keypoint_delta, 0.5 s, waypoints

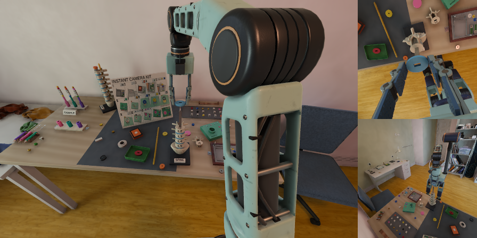R 6 315 519, 1 100 -1, 100 -1 -2, 47. Base. Camera 702, 0 63 77, 100 0 0

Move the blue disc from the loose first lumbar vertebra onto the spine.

R501583501505499499492500498
